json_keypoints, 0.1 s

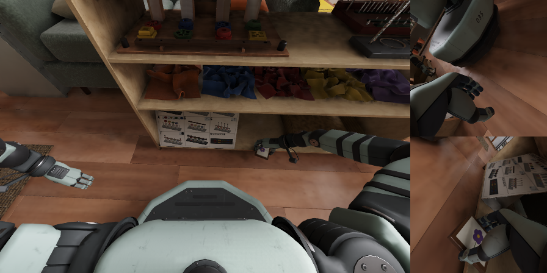R 451 -313 80, 2 -1 -100, 39 92 0, 66, tips 13 2 105, 18 81 107, 3 79 105, -11 79 102. L 250 468 217, 5 17 -98, 26 95 18, 36, tips 13 -15 104, 17 -64 105, 3 -64 105, -11 -64 102. Base. Head 0 57. Camera 121 0 741, 54 0 -84, 0 -100 0
{"right": {"points": [447.7, -311.9, 199.5, 434.0, -352.6, 79.5, 467.2, -273.7, 79.5], "thumb": [12.6, 1.8, 104.9], "index": [17.6, 80.7, 106.8], "middle": [3.4, 79.0, 105.0], "ring": [-10.8, 78.8, 102.1]}, "left": {"points": [244.5, 447.2, 334.7, 257.2, 494.8, 221.7, 242.8, 441.2, 211.6], "thumb": [12.9, -14.6, 104.2], "index": [17.2, -63.6, 104.9], "middle": [3.5, -63.6, 105.4], "ring": [-10.5, -64.1, 102.2]}, "base": [0.0, 0.0, 0.000], "head": [-0.002, 0.999]}

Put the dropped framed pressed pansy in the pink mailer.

{"right": {"points": [412.4, -307.0, 213.1, 401.4, -340.7, 93.2, 428.8, -275.5, 93.2], "thumb": [11.7, 25.2, 103.7], "index": [17.6, 73.6, 108.1], "middle": [3.7, 70.8, 104.9], "ring": [-10.5, 74.0, 101.9]}, "left": {"points": [244.5, 447.2, 334.6, 257.3, 494.7, 221.6, 242.9, 441.3, 211.5], "index": [17.5, -64.0, 105.1], "middle": [3.5, -64.2, 105.3], "ring": [-11.0, -64.4, 102.6]}, "base": [-0.2, 0.1, -0.001]}
